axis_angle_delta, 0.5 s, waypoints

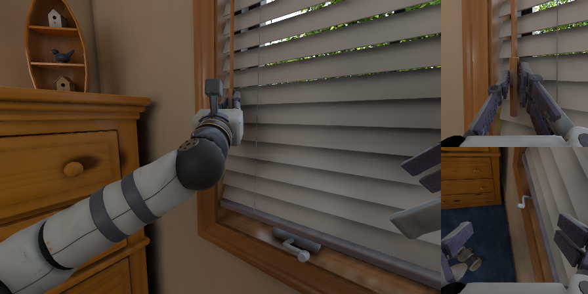R 320 -233 1130, 60 32 -73, 58 -81 12, 120. L 593 -76 1246, 87 -31 39, -33 -94 0, 16. Camera 142 -9 1220, 98 -10 -17, -10 -100 0

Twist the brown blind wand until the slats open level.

right position: 0.1 0.0 0.0; rotation: -0.53 0.69 -0.50 0.1
left position: 0.3 0.3 -0.1; rotation: 0.00 0.00 -1.00 22.9; gripper: 1.1
